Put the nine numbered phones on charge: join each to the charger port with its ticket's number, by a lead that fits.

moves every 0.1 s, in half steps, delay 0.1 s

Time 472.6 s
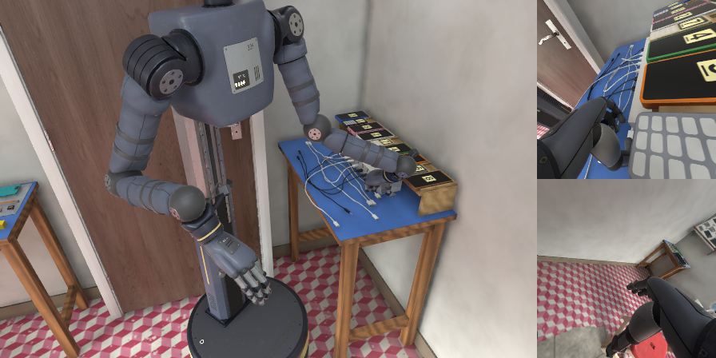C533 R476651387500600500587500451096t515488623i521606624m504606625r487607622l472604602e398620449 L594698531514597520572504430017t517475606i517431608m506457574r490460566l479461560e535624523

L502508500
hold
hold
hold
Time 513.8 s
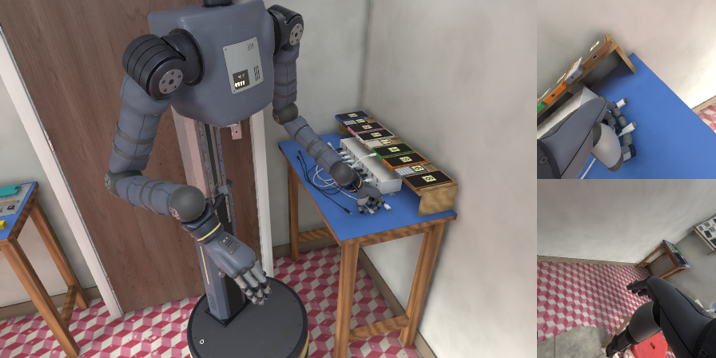C533 R476651387500600500587500451096t515488623i521606624m504606625r487607622l472604602e398619449 L582704509507600502404507472005t517467606i518439608m506457574r490460566l478461559e509624559

Li501505500
Lt500502501i500501500
Lt500499499i500503498m500500499r500500499
Lm500500497r500500497l501500498
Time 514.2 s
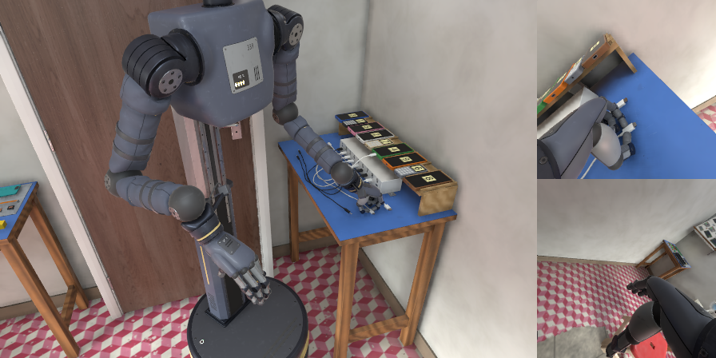C533 R476651387500600500587500451096t515488623i521606624m504606625r487607622l472604602e398619449 L582704509507600502404507472001t517465606i518442608m506457574r490460566l478461559e509624559

Lt501497499i501503498
Lm500500497r500500497l501500497
Lt501496499i501504499m500500497r500500497
Lm500500497r500500497l500500498
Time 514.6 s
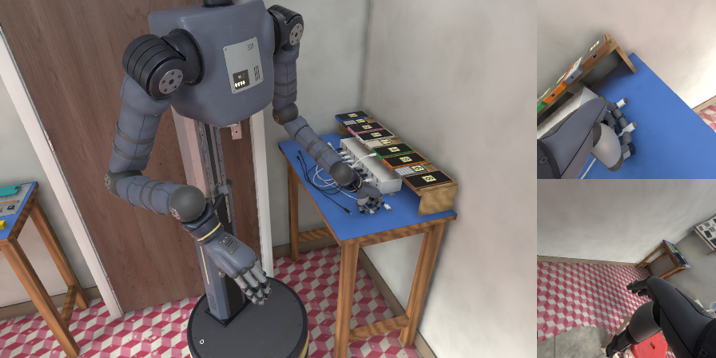C533 R476651387500600500587500451096t515488623i521606624m504606625r487607622l472604602e398619449 L582704509507600502404507472000t518465605i519442607m507457570r490460562l479461556e509624559

Lt500495499i500505498m500500497r500500497l500499498
L500500502t501494498i501506497m500500497r500499498
L500488502t501493498i501507497m500499498l500499499
L499470504500498500500t501492497r500499499
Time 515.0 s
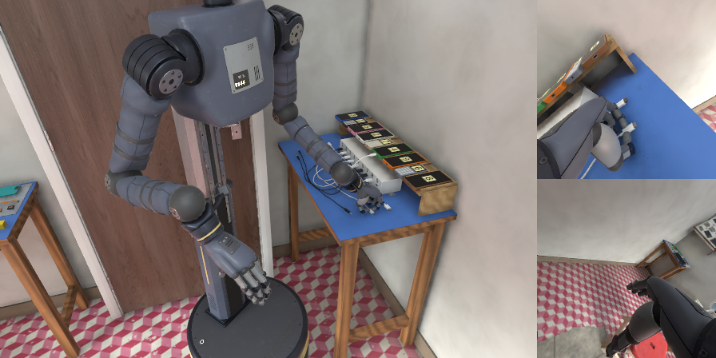C533 R476651387500600500587500451096t515488623i521606624m504606625r487607622l472604602e398619449 L582704509507600502404507472000t518465606i519443608m507457567r490459560l479460554e509624559

L496450507500488500500i501508496
L491434512500478500500t501491496i502509495
L488418516502470500500t501491495i502510494
L485410523502464500500e473500494
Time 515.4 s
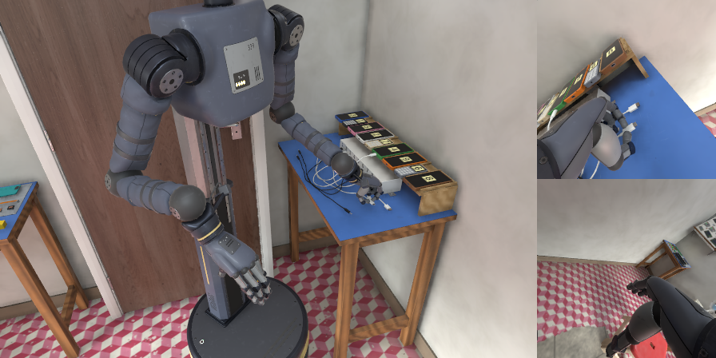C533 R477651387500600500587500451096t515488623i521606624m504606625r487607622l472604602e398619449 L581693511507600503408507461000t518464606i519443608m507456566r490459559l479459554e506623561

L476414534502462498500t501489495i502511494e469498499
L466424550502462498500
L457444566502460500500t501488494i503512493m500500499r499499499l500500499e456490515
L450464579502460500500e466480535
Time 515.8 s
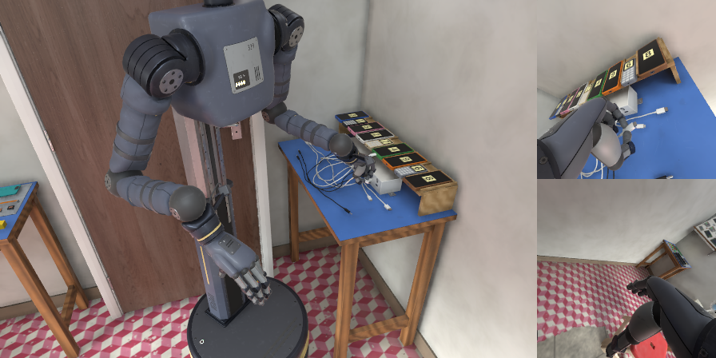C533 R477651387500600500587500451096t515488623i521606624m504606625r487607622l472604602e398619449 L574674522506600506424508435000t518464606i519443608m507456566r490459559l478459554e496622562

L445484584502462500500t501488493i503513492r500499499e464476541
L446496584502462498500t501487493i503514491m500500499r500499499e452476532
L448500587502460498500e455474529
L453500590502460500500t501486492i503515490r500500499l500499499e469468538
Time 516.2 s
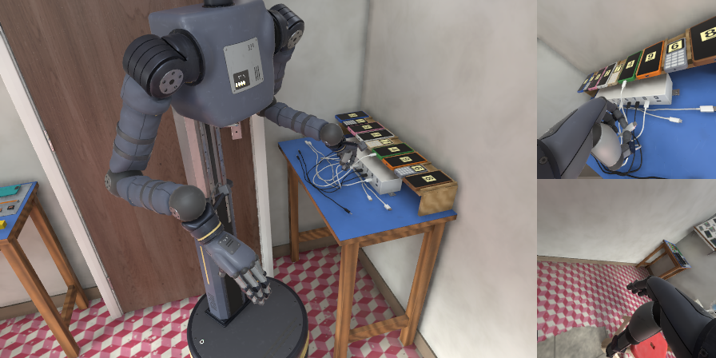C533 R477651387500600500587500451096t515488623i521606624m504606625r487607622l472604602e398620449 L563672538505600508443509418000t518464606i518443608m507456565r490458558l478459553e490618569

L469500594502462500500e478470536
L487500597502462500500t501485491i503516489m500499499r500500499e481480522
L507500598502462500500e492492508
L524500595500462500500e508502502
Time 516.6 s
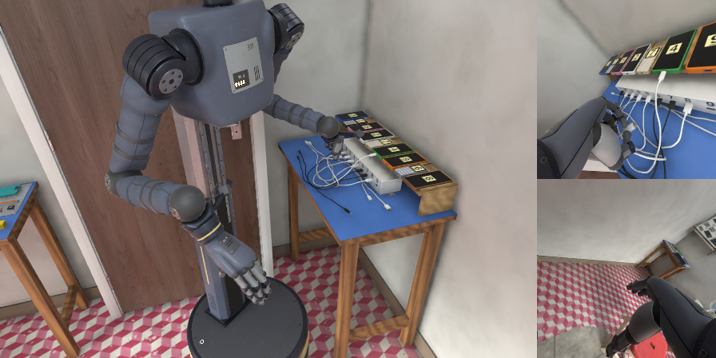C533 R476651387500600500587500451096t515488623i521606624m504606625r487607622l472604602e398619449 L558672558502600509468510406000t518463606i520443608m507455564r490458557l478459552e484612575

L537500590502462500500
L546500588502462498500
L548500587502462498500
L549500585502462500500i502517488m500500499r500499499l500500499
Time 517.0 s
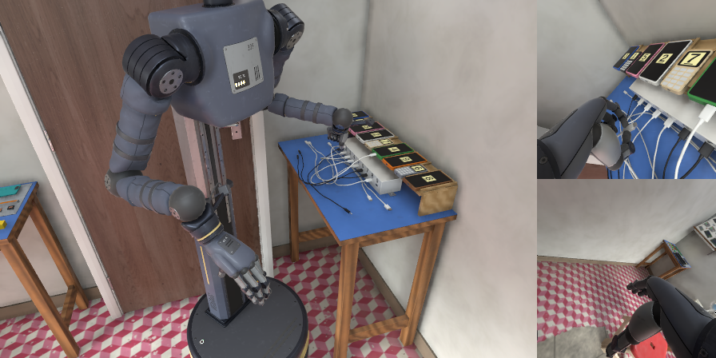C533 R476651387500600500587500451096t515488623i521606624m504606625r487607622l472604602e398619449 L567672580500599510499510401000t518463606i520443608m507455564r490458557l478459552e491615574

L544502577502466500500
L538506568502472498500
L530514552502478498500
L523520536502486500500
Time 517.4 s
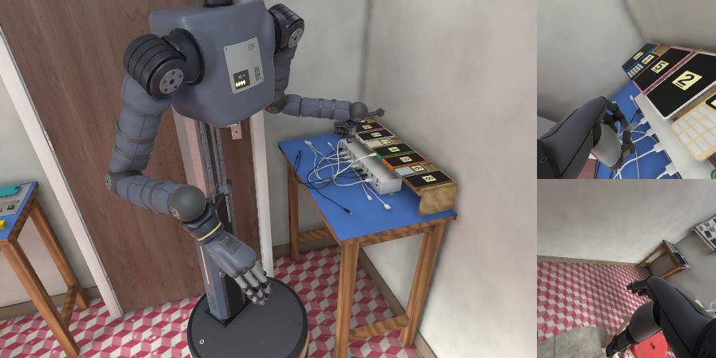C533 R477651387500600500587500451096t515488623i521606624m504606625r487607622l472604602e398619449 L575674594498599511521511403000t518463606i519443608m507455563r490457556l478459551e502618573

L520518523500492500500
L518512512
L511506505
L506502499
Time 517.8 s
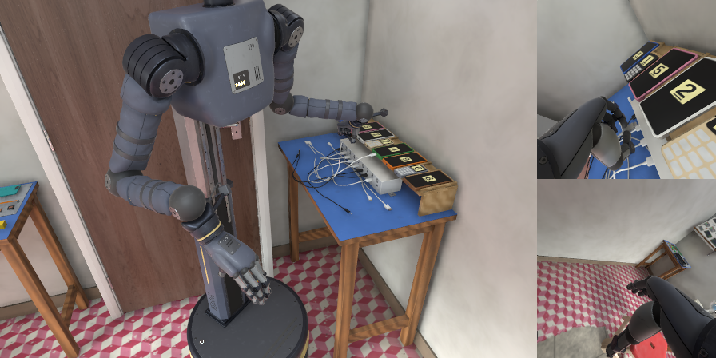C533 R477651387500600500587500451096t515488623i521606624m504606625r487607622l472604602e398619449 L579677597497599510524511404000t518463606i519443608m507455563r490457556l478459551e506618572

hold
L500500500
hold
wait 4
L506500499507500497500
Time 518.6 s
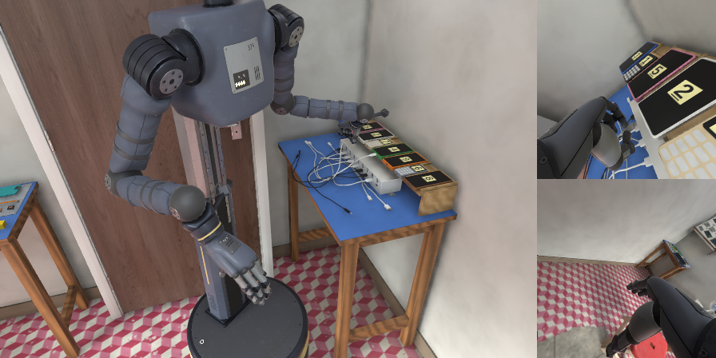C533 R477651387500600500587500451096t515488623i521606624m504606625r487607622l472604602e398619449 L579677597497599510524511404000t518463606i519443608m507455563r490457556l478459551e507618572

L515502499513498495500
L516502500513498495500
L515500499507498495500
L512500501
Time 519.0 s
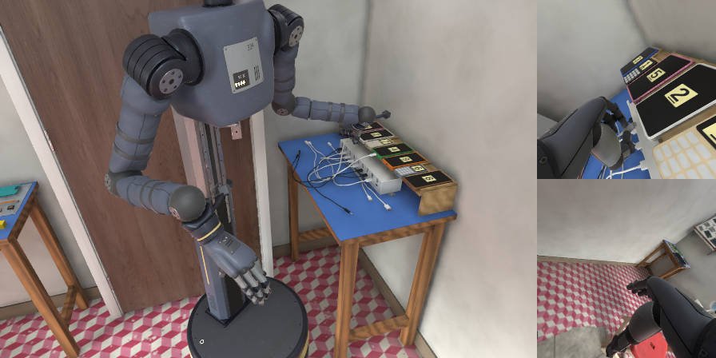C533 R476651387500600500587500451096t515488623i521606624m504606625r487607622l472604602e398619449 L581677598500598517526517405000t518463606i519443608m507455563r490457556l478459551e509619571

L510500502
L508500502
L508500502500498500500
L510500502500494500500
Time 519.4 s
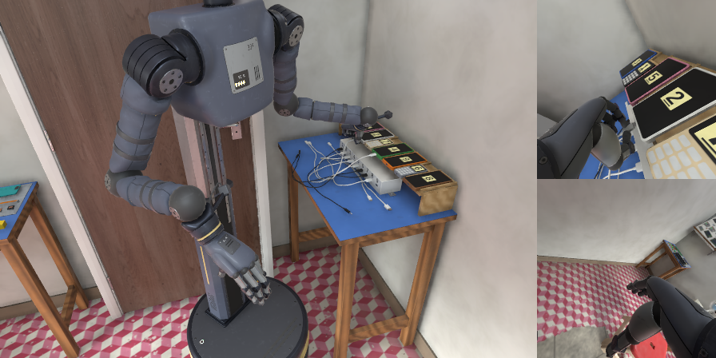C533 R476651387500600500587500451096t515488623i521606624m504606625r487607622l472604602e398619449 L583677598501598518526517405000t518463606i519443608m507455563r490457556l478459551e511619570

L510500502500490500500
L512500503500490500500
L512500503500490500500
hold
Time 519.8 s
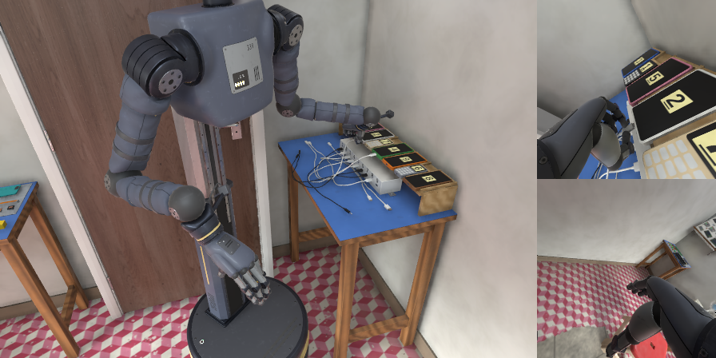C533 R476651387500600500587500451096t515488623i521606624m504606625r487607622l472604602e398619449 L584677598499598518533518407000t516463605i519443608m507455563r490457556l478459551e514620568

hold
Lt504485492
hold
L507500504500498500500t505482490i504519485
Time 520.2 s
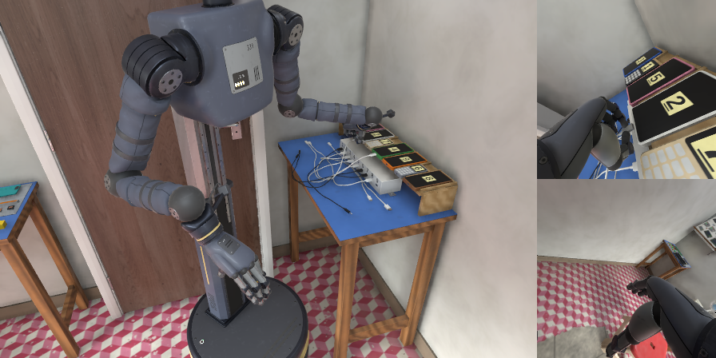C533 R476651387500600500587500451096t515488623i521606624m504606625r487607622l472604602e398619449 L584677598499598518534518408000t516463605i519443609m507455563r490457556l478459551e514620568

L511500505500490500500t505480488i505521483
L515500505500482500500e532500493
L517500506500478500500e539498492
L519500506500482500500
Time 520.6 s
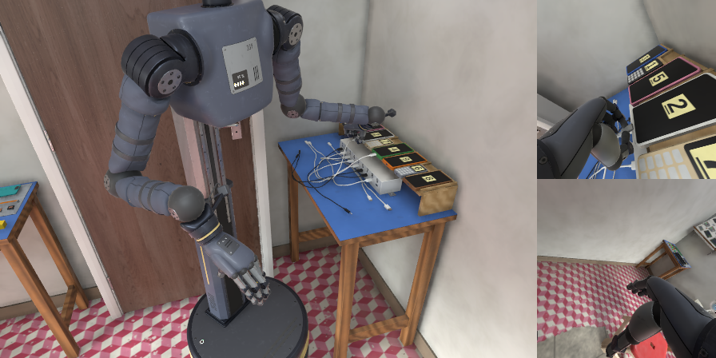C533 R476651387500600500587500451096t515488623i521606624m504606625r487607622l472604602e398620449 L585677598497598518542518411000t515463605i518443608m507455563r490457556l478459551e517620567

L519500506500490498500
hold
hold
L503498503500500500500t506485492i504517488
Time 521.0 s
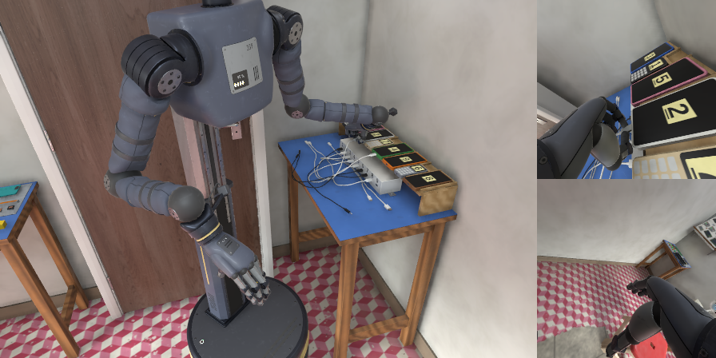C533 R476651387500600500587500451096t515488623i521606624m504606625r487607622l472604602e398619449 L585677598496598518548518414000t515463605i518443608m507455563r490457556l478459551e521620566

L494498501t502495498i501506497
L490500500500502502500t500501500i500499500
L490500500500506502500t499502500i500498500
L486496497500514500500i500498500
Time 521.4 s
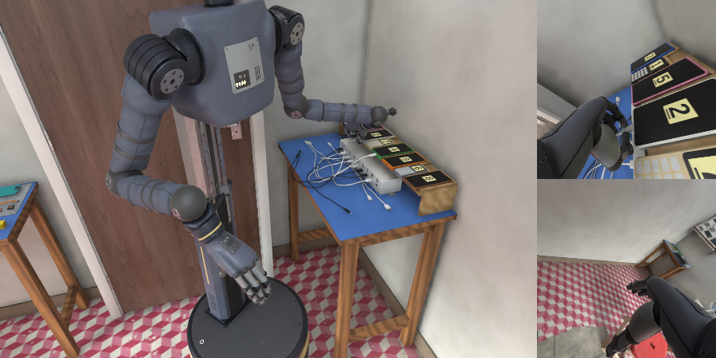C533 R477651387500600500587500451096t515488623i521606624m504606625r487607622l472604602e398619449 L585677598496598518547518414001t515464606i518442609m507455563r490457556l478459551e519621566

L482490496500518500500
L480482500
L474474507500500500500i499498500m500500501r500501501l500500501
L455480517498484500500t502500500i500499499m500501505r500502503l501502502
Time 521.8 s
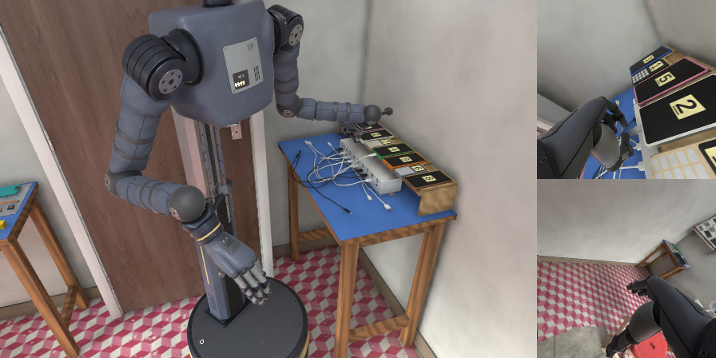C533 R476651387500600500587500451096t515488623i521606624m504606625r487607622l472604602e398619449 L581674598498598518540518410003t515465605i518440609m507455563r490457556l478459551e513620568

L436492523496472499500t502501500m500500506r500501503l501503503
L424502528497466497500t502501501m500500506r500502506l501502504e457500499
L419506533497464497500m500500505r500501505l501500505
L418510535496464499500t501501501m500501505r500500504
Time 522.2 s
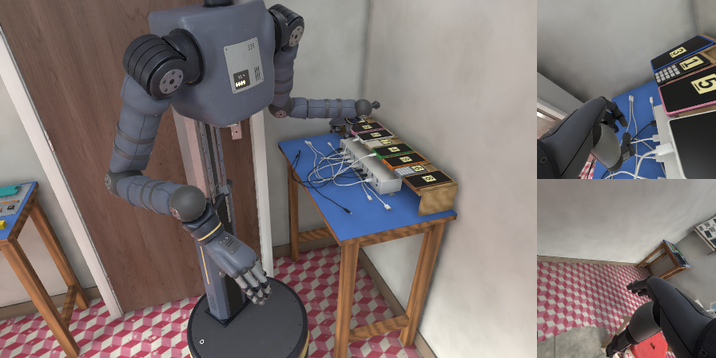C533 R477651387500600500587500451096t515488623i521606624m504606625r487607622l472604602e398619449 L567673603496599516557515419004t517466606i518439608m507455570r490459561l478461555e505620568

L419514533494464499500m499500502r500500502l500499503
L419514533496464499500m499500502r500500502l500500502
L419512533496464499500m500500501
L418512535496464499500e468496497
